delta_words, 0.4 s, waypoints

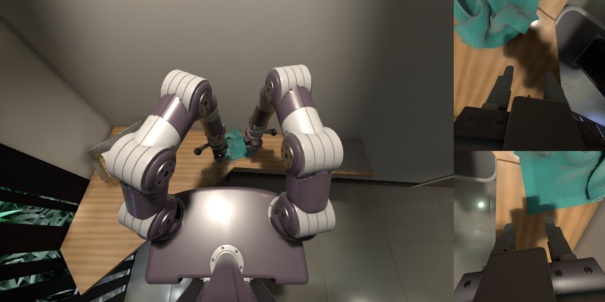R 124 765 407, 0 100 1, -30 -1 95, 48. L -44 749 353, 0 100 0, 29 0 -96, 48. Base. Head 0 63. Camera 1662, 0 89 45, 100 0 0

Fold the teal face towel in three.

R left 7 down 81 away 1 cw 1 L right 0 B500500500
